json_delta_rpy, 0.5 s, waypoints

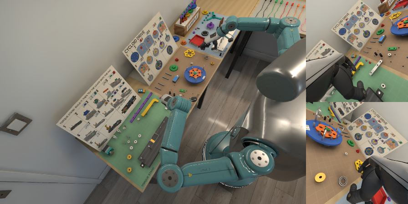R 527 -412 61, 0 0 -100, 89 46 0, 26, tips 16 19 107, 16 75 108, 6 44 75. L 516 143 125, 0 0 -100, -95 30 0, 22, tips 17 -21 107, 17 -72 108, 6 -43 75. Base. Camera 286 461 916, 36 -33 -87, -82 -55 -13

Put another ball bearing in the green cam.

{"right": {"position": {"x": -6.5, "y": 12.0, "z": -65.6}, "rotation": {"roll": 0.3, "pitch": 0.1, "yaw": -0.1}, "grip": 0.28, "thumb": {"thumb_x": -0.7, "thumb_y": 0.0, "thumb_z": 0.3}, "index": {"index_x": 0.0, "index_y": 0.1, "index_z": -0.1}, "middle": {"middle_x": 0.0, "middle_y": 0.0, "middle_z": -0.7}}, "left": {"position": {"x": 0.3, "y": -0.1, "z": 0.0}, "thumb": {"thumb_x": -0.5, "thumb_y": -0.4, "thumb_z": 0.2}, "index": {"index_x": -0.3, "index_y": 0.0, "index_z": 0.0}, "middle": {"middle_x": 0.0, "middle_y": 0.0, "middle_z": -0.8}}, "base": {"forward": 0.0, "left": 0.1, "turn_left": 0.0}}
